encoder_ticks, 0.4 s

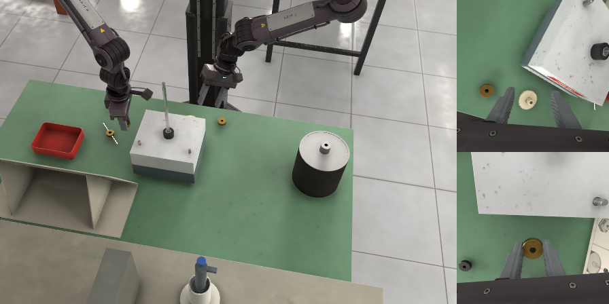R joints 96 25 -129 92 -54 4 -122, 481 -146 880, 0 0 -100, 99 14 0, 27. L joints 84 51 -124 130 -33 -40 -5, 360 100 906, 36 -27 -89, 40 -82 41, 52. Torso joints 816. Base. Camera 1376 309 2025, -59 -8 -80, -18 98 4
3139,2336,583,3091,1438,2093,660,27,3005,2634,638,3532,1674,1589,1996,52,816,0,0,2048

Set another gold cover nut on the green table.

3019,2471,642,3243,1421,1907,737,16,3025,2616,611,3523,1775,1571,1768,52,816,0,0,2048
